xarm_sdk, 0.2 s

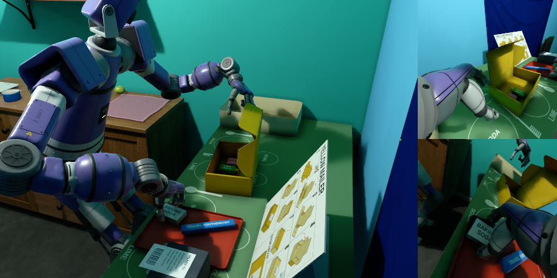R 353 -210 788, 0 0 -100, 25 97 0, 66, tips 15 6 124, 24 87 125, 6 87 125, -10 40 66. L 474 275 920, -10 -52 -85, -87 46 -18, 70, tips 15 -4 124, 24 -89 126, 7 -90 125, -10 -40 66. Base. Camera 679 -955 1461, -23 85 -47, 97 25 -2
right.set_servo_cartesian([352.9, -210.2, 788.0, 180.0, 0.0, 165.3])
right.set_gripper_position(585)
right.move_thumb(14.5, 6.4, 124.4)
right.move_index(23.9, 87.4, 125.3)
right.move_middle(6.1, 87.4, 125.3)
right.move_ring(-10.1, 40.4, 65.9)
left.set_servo_cartesian([474.1, 274.5, 920.4, -168.1, -29.6, -123.6])
left.set_gripper_position(620)
left.move_thumb(15.1, -4.4, 124.1)
left.move_index(23.7, -89.2, 125.5)
left.move_middle(6.5, -89.8, 125.4)
left.move_ring(-9.9, -40.3, 65.8)
base.move(0.0, 0.0, 0.0)

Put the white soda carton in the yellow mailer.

right.set_servo_cartesian([352.3, -213.5, 781.6, 180.0, 0.1, 165.3])
right.move_thumb(14.6, 6.5, 124.4)
right.move_index(23.9, 87.5, 125.3)
right.move_middle(6.0, 87.6, 125.3)
right.move_ring(-10.1, 40.1, 65.4)
left.set_servo_cartesian([473.9, 274.6, 920.2, -168.1, -29.6, -123.6])
left.set_gripper_position(621)
left.move_thumb(15.2, -4.5, 124.2)
left.move_index(23.7, -89.5, 125.5)
left.move_ring(-9.9, -40.3, 65.9)
